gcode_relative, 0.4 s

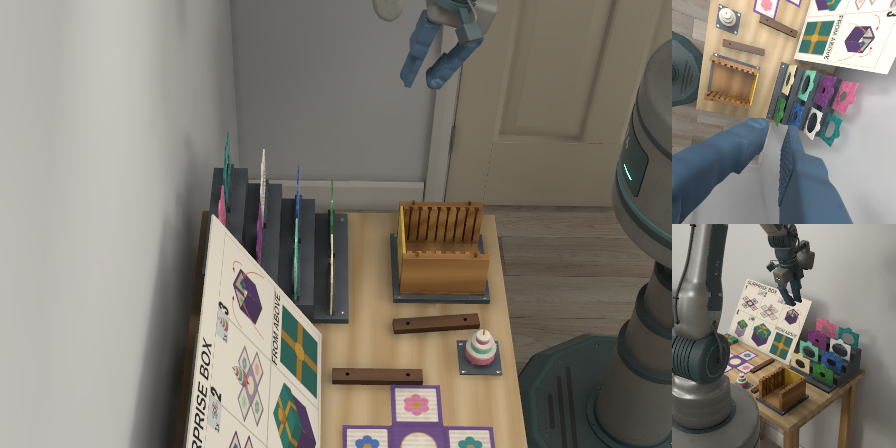R 534 164 1200, 30 2 -95, 95 7 30, 18. Camera 576 1346 2122, 3 -69 -72, -100 -7 2

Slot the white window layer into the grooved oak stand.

G91 G1 X0.2 Y0.6 Z-43.0
